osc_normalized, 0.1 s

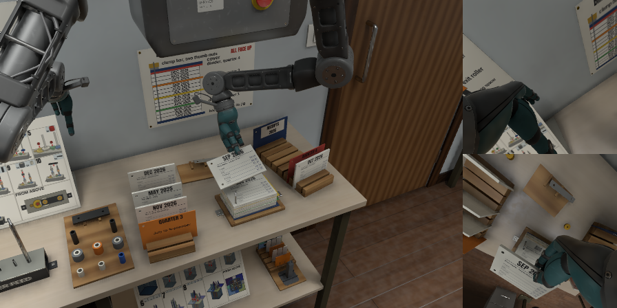R 99 -96 179, -95 -2 -32, 32 -13 -94, 0, tips 15 39 124, 23 54 126, 6 54 125, -10 42 56. L 284 347 295, 0 0 -100, -100 0 0, 96, tips 15 12 123, 21 -106 124, 4 -106 125, -13 -107 122. Base. Camera -777 295 915, 73 -31 -61, -39 -92 0

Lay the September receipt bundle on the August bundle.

[-0.010, -0.057, -0.046, -0.003, 0.109, 0.002, 1.00, 0.000, 0.000, 0.000, 0.000, 0.000, 0.000, 0.000, 0.000, 0.000, 0.000, 0.000, 0.000, 0.000, 0.000, 0.000, 0.000, 0.000, 0.000, -1.00, 0.000, 0.000, 0.000, 0.000, 0.000, 0.000, 0.000, 0.000, 0.000, 0.000, 0.000, 0.000, 0.000, 0.000, 0.000]
